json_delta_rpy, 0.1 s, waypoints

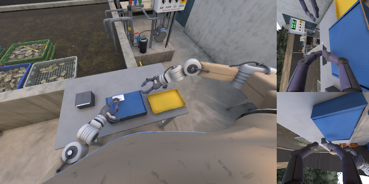R 412 -137 201, 28 67 -69, -93 36 -3, 24, tips 0 -20 146, 0 20 146. L 360 37 191, 72 -58 -39, -47 0 -88, 0, tips 0 4 145, 0 -6 146. Base. Camera 80 -19 720, 51 -14 -85, -26 -97 0

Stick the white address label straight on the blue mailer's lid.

{"right": {"position": {"x": 0.1, "y": 0.0, "z": 0.0}, "rotation": {"roll": 0.1, "pitch": 0.3, "yaw": 0.3}, "thumb": {"thumb_x": 0.0, "thumb_y": 0.0, "thumb_z": 0.1}, "index": {"index_x": 0.0, "index_y": 0.4, "index_z": 0.3}}, "left": {"position": {"x": -9.6, "y": -34.4, "z": -5.8}, "rotation": {"roll": 0.2, "pitch": 1.6, "yaw": 0.0}, "thumb": {"thumb_x": 0.0, "thumb_y": -19.7, "thumb_z": -11.6}, "index": {"index_x": 0.0, "index_y": 29.8, "index_z": -18.8}}, "base": {"forward": 0.5, "left": 0.0, "turn_left": 0.0}}
